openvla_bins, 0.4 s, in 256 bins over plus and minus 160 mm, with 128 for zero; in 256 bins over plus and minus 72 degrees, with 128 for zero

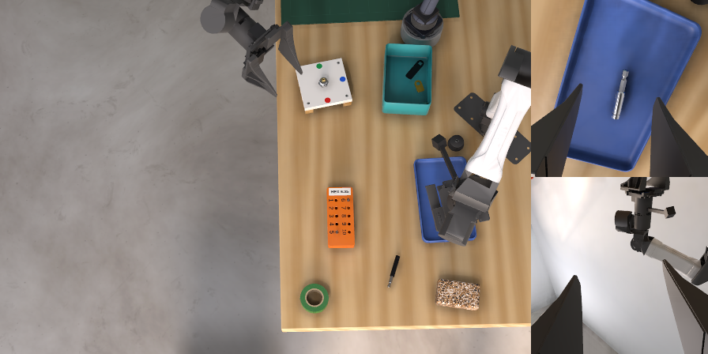R 44 -207 1597, 70 71 -13, 71 -66 25, 75. L 401 22 1640, 3 13 99, 98 -22 0, 65. Camera 1627, -7 -35 -93

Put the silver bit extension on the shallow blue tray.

128 128 128 128 128 128 254 127 126 97 141 128 127 253
